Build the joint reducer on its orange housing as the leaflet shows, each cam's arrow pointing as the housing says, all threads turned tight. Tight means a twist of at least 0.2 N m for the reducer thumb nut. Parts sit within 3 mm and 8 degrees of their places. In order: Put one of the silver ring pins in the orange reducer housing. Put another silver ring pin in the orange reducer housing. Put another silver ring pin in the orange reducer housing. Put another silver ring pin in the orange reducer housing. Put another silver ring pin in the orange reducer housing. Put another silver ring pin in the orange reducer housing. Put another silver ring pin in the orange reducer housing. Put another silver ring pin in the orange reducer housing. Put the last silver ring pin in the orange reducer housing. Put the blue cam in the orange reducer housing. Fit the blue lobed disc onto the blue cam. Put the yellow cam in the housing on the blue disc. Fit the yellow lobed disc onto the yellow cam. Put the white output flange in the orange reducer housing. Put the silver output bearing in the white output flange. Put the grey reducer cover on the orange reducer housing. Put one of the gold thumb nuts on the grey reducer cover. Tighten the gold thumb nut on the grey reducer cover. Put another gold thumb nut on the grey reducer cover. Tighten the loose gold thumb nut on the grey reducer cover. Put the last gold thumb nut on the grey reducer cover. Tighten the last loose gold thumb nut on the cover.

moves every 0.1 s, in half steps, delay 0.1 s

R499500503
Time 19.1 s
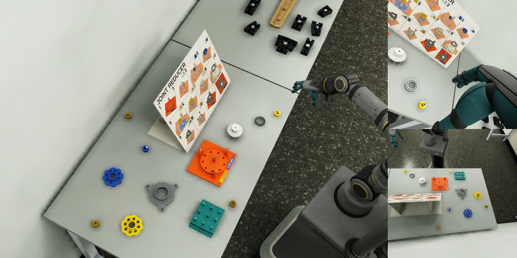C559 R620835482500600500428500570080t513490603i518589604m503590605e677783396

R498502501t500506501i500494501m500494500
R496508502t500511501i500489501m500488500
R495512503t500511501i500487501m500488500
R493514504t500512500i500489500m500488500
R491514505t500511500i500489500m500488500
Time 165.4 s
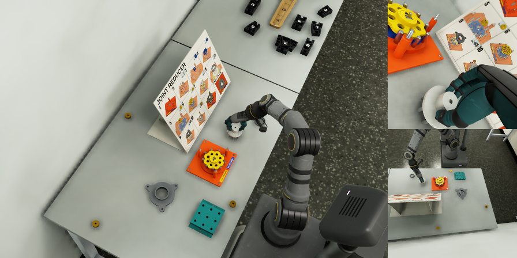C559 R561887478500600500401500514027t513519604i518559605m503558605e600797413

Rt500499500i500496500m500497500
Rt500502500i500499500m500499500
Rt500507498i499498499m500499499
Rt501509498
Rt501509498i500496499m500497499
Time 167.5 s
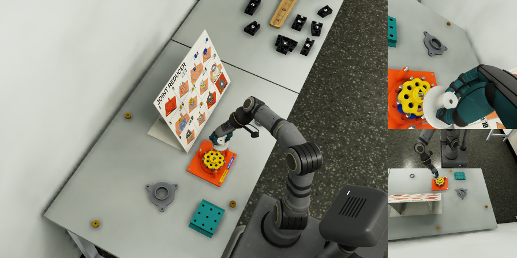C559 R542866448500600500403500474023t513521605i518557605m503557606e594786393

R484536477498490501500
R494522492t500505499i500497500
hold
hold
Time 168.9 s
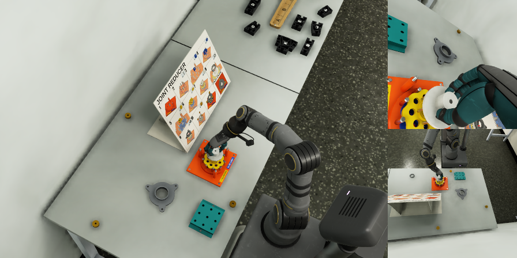C559 R538872442499600500406499467023t513521605i518557605m503557606e594787394

R500526500
R500522500
R501520502t500506499
R501518502t500507498e506504517
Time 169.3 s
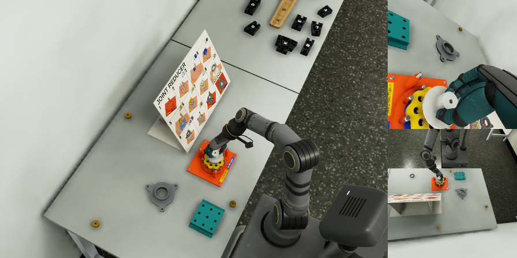C559 R538877442500600500406500467023t513521605i518557605m503557606e593788396

R501516502i500496499e507504514
R501514502
R501512502
R500514500
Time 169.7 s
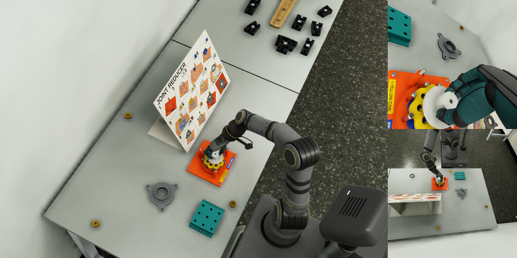C559 R538879443500600499406500467023t513521604i518557605m503557606e594788399

R500512500
R498510501
hold
hold
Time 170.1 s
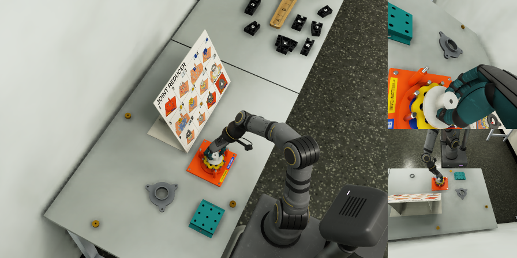C559 R538882442500600499406500467023t512521604i518557605m503557606e594789400

R500500500
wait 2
Rt500504500i500498500m500498500
Rt501500500i500499500m500499500
Rt500499500i500501500m500501500
Rt500498500i500502500m500502500
Rt500498500i500503500m500503500
Rt500497500i500503500m500503500
Rt500493500i500507500m500508500
Rt500494500
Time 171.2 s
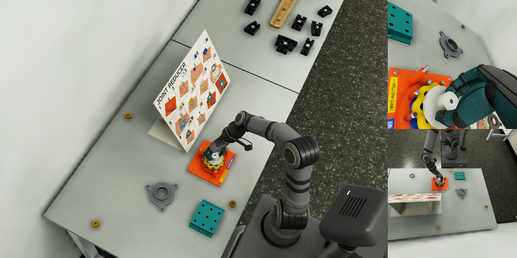C559 R538882442500600500406500467029t512518605i518560605m503560606e594789400

hold
Ri499502500m501502499
hold
hold
R498492501
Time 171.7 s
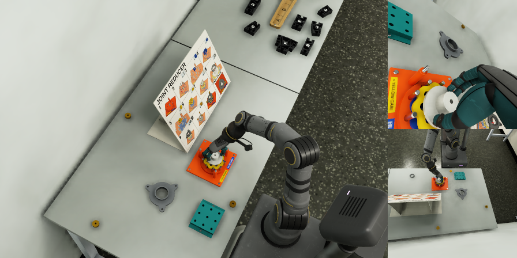C559 R538882442500600500406500467041t512512605i518566605m503567605e594789400

R498478501
R506464508500504500500
R520458521500512500500
R544464543498524501500
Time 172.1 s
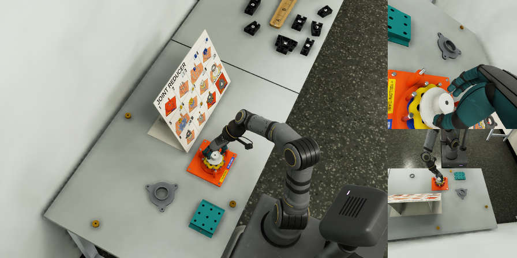C559 R539878443500600500405500468042t512512605i517566605m504567605e594788398

R570476572500540500500
R594488594500552500500
R607496610500560500500
R613498613500564500500
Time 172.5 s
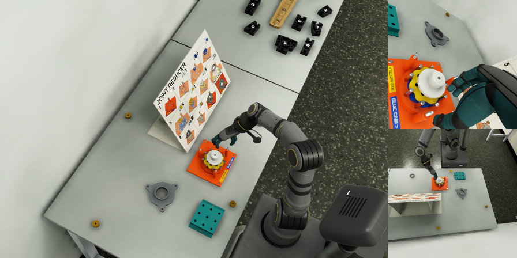C559 R550875454500600500401500488042t512512605i517566605m504567605e596787397

R616500614500564500500
R617500616501564497500
R617500616501564497500
R617502616502564499500
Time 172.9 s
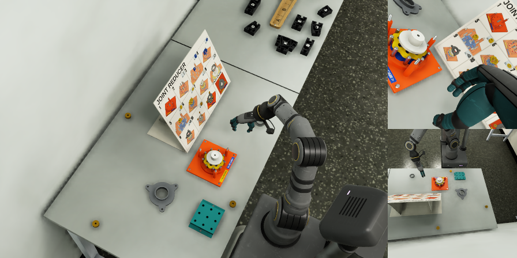C559 R565874469499600499402499519042t512512605i517566605m504567605e600789400

R616504614502564499500
R602520601502558499500
R577546577502544499500
R548564550502530499500
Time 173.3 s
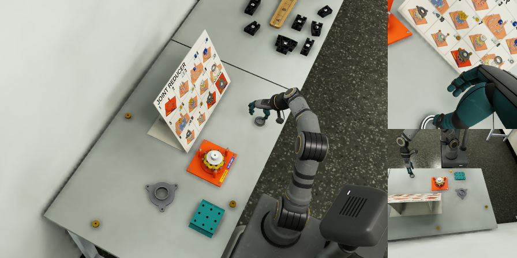C559 R585876489500600499415500553042t512512605i517566605m504567605e604793407

R524566526
R508550512
R502530504
hold
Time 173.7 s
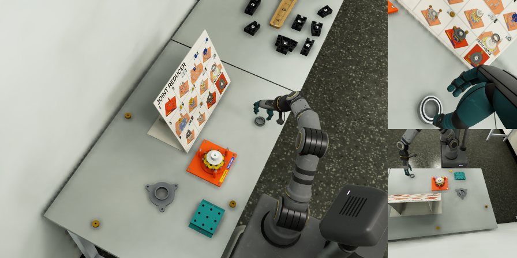C559 R590885493500600500421500561042t512512605i517566605m504567605e607797413

hold
R497500499
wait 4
R497500499
hold
hold
hold
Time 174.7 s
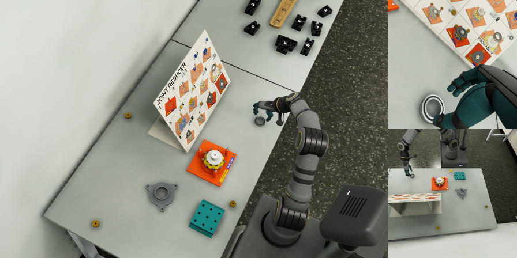C559 R590886493500600500421500561042t512512605i517566605m504567605e607798413

R498506501t500498500i500503500m500502500
R498512501t500492500i500508500m500508500
R498518501
R498522501
R498522501
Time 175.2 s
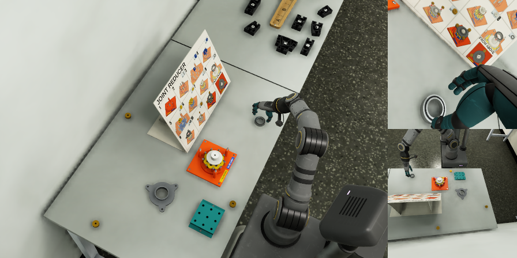C559 R590888493500600500421500561053t512506605i517572606m504573605e607799414

R498522501i500501500
R498522501
R498524501
R498522501
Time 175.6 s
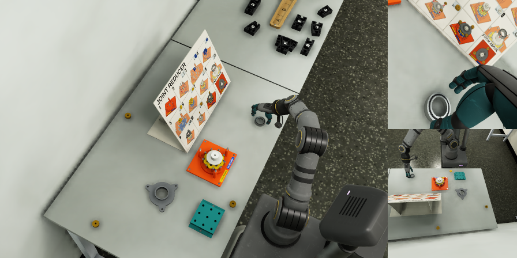C559 R590891493500600500421500561058t512504605i517574605m504575605e608800415

R498520501
R498516501
R500516500
hold
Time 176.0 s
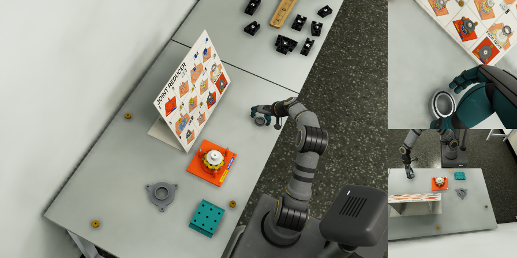C559 R590895493500600500421500561058t512504605i517574605m504575605e608801417

hold
R497502499
hold
hold
hold
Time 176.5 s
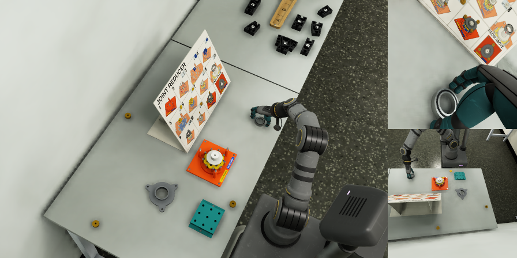C559 R590896493500600500421500561058t512504605i517574605m504575605e609802417

Rt500505500i500496500m500495500
hold
Ri500496500m500495500
Rt500504500i500496500m500495500
Rt500504500i500495500m500495500
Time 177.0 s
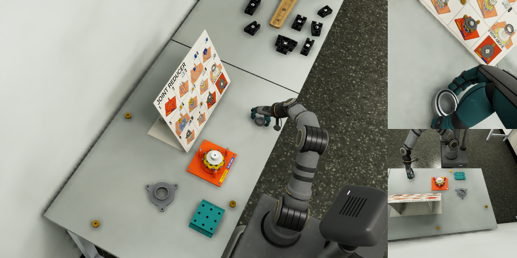C559 R590896493500600500421500561049t512508605i517571605m504570605e609802417

Rt500504500m500495500
Rt500499500i500495500m499500500
Rt501500500i500499500
Rt500505500i500498500m500499500
Rt501509499i500497499m500497499
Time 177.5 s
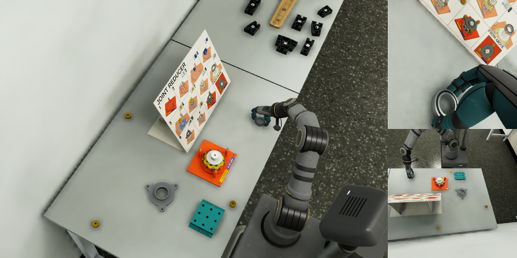C559 R590896493500600500421500561044t512509605i517566606m503567605e609802417

hold
Ri500495499
R500492500m501497500
R500478500t500507500
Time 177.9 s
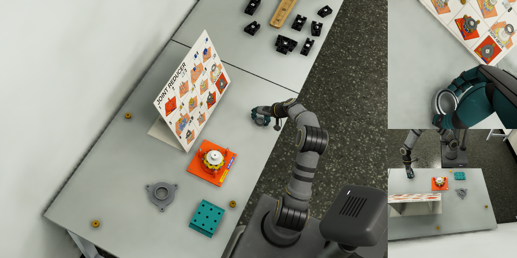C559 R590896493500600500421500561042t513512604i518566605m503566605e609802417

R494462501500498500500
R480448501
R454442498500494500500
R421440499500488500500
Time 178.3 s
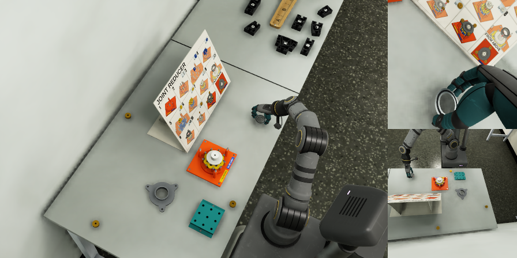C559 R589892493500600500421500561042t513511605i518566605m504566605e608800416

R393442496500484500500
R373442497500482500500
R373444497500482500500
R380448498500482500500
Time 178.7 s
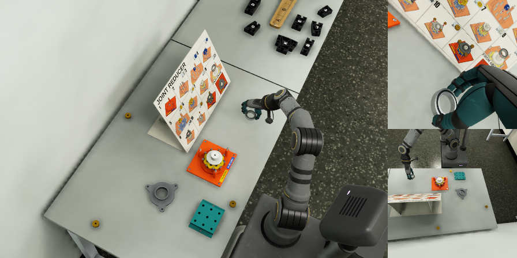C559 R578884493500600500417500556042t513511605i518566605m504566605e602797413

R400458497498486501500
R423468499500488500500
R450480498
hold
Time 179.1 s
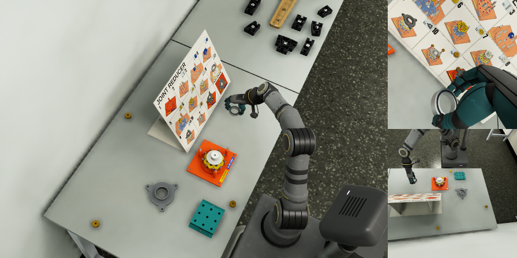C559 R558876493500600500412500548042t513511605i518566605m504566605e596797413

R488496499
hold
R498498501
hold
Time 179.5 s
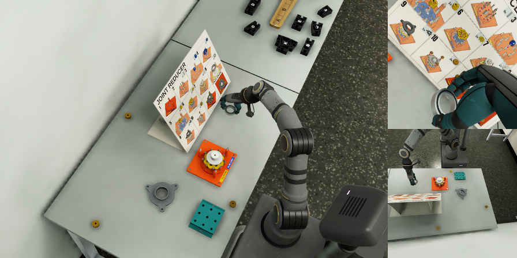C559 R555874493500600500411500546042t513511605i518566605m504566605e595797413

B499500500
B492500500
B481500500
B474500500
B480501500
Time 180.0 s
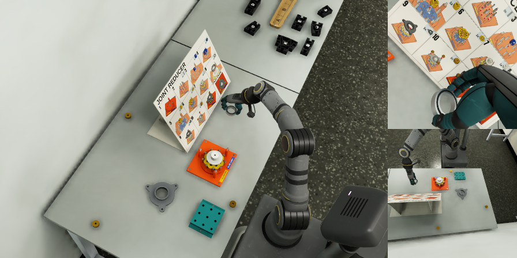C559 R557875492500600500411500546042t513511605i518566605m504566605e597797411

hold
hold
hold
hold
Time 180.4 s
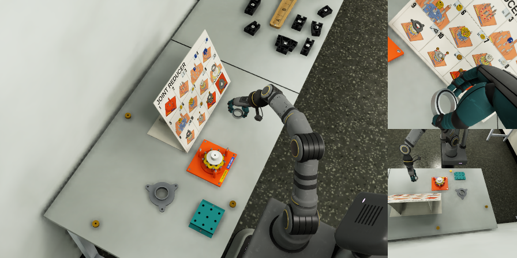C559 R562874489500600500411500546042t513511605i518566605m504566605e602797409

hold
hold
hold
B500503500
B500513500
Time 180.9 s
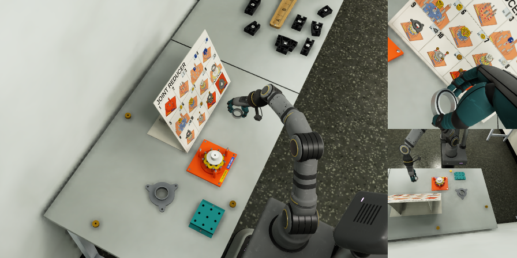C559 R562874489500600500411500546042t513511605i518566605m504566605e602797409

B500528500
B500543500
B500554500
B500561500
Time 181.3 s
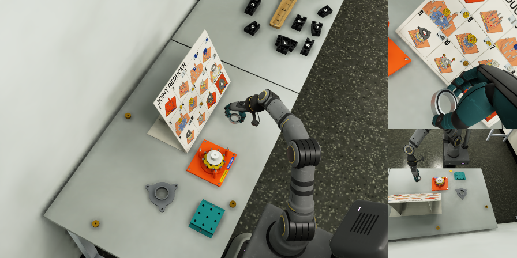C559 R558874480500600500411500546042t513511605i518566605m504566605e597797400

B500564500
B500563500
B500558500
B500549500
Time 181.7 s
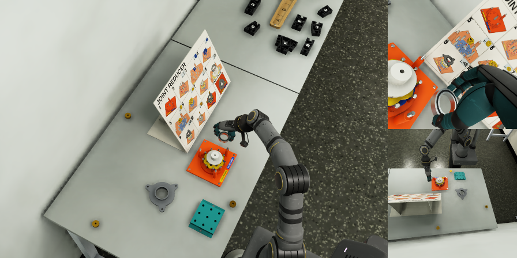C559 R546874458500600500411500546042t513511605i518566605m504566605e586797378

B500537500
B500523500
hold
hold
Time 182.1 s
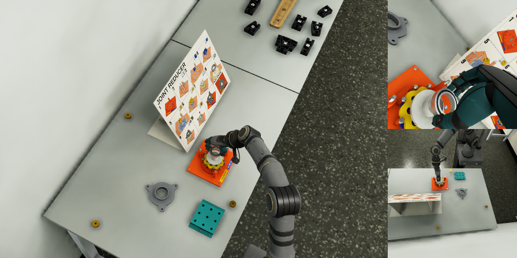C559 R538874443500600501411500546042t513511605i518566605m504566605e578797364

hold
hold
hold
R497502495
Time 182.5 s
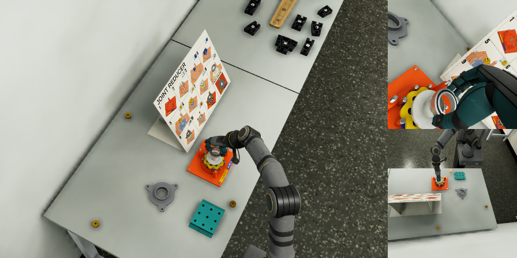C559 R538874443500600500411500546042t513511605i518566605m504566605e578797363

R497504490
R497504490
hold
hold
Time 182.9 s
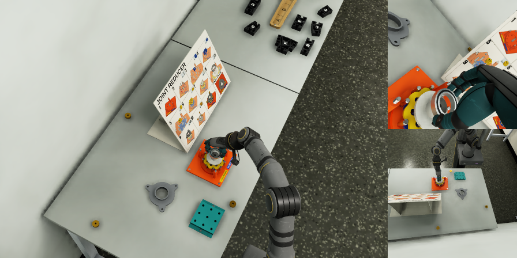C559 R538875442500600500411500546042t513511605i518566605m504566605e578796363

hold
R499502498506500499500
R499506498512500501500
R501508497513500503500
R502508499510500506500
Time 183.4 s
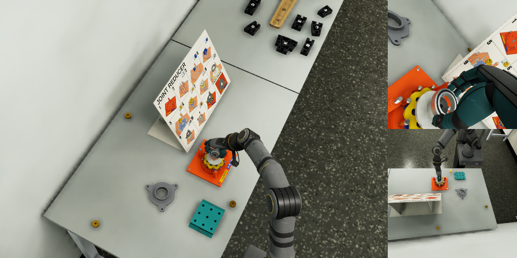C559 R538875442500600502411499546042t513511605i518566605m504566605e578796362

R502508499
R502508499
R500506500501500502500
hold
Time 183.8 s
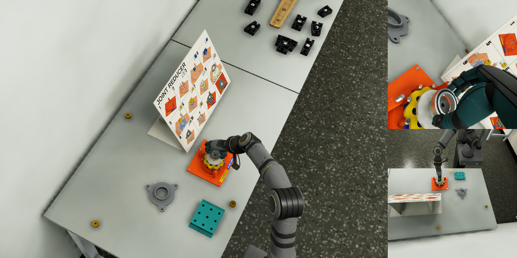C559 R538877442498600507411495546042t513511605i518566605m504566605e580795362

R497504499
R496502500
R496502502499500498500
R495502503498500496500
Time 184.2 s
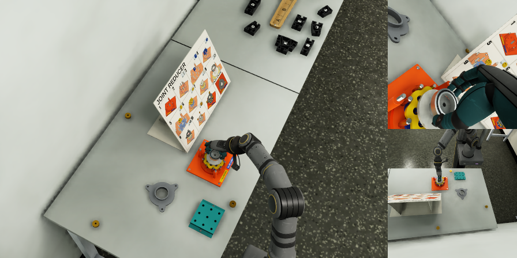C559 R538877442497600507412494546042t513511605i518566605m504566605e580796362

R495502503496500493500
R496502502496500493500
R498502501495500491500
R500502500496500493500
